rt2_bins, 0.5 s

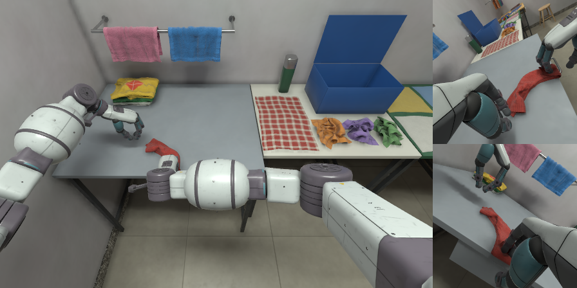R 586 185 801, 18 0 -98, 98 2 18, 43, tips 21 27 153, 30 90 155, 6 91 155. L 749 366 873, -1 1 -100, -42 91 1, 4, tips 21 -46 153, 30 -70 154, 6 -70 154. Base. Head 0 49. Camera 111 0 1542, 66 0 -75, 0 -100 0

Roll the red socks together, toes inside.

0 118 128 120 129 59 123 166 128 128 128 128 128 128 128 127 128 128 128 128 128 128 128 246 128 128 128 128 128 128 128 128 128 128 128 128 128 128
